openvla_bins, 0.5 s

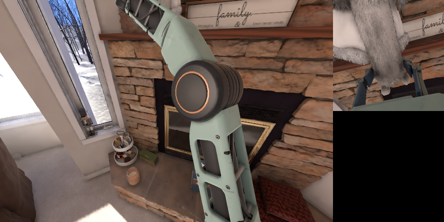R -16 -425 557, 31 -39 87, 95 15 -27, 83. Base. Head 0 31. Camera 1188, 0 -86 -51

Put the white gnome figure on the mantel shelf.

128 97 110 128 128 128 139 128 128 128 128 128
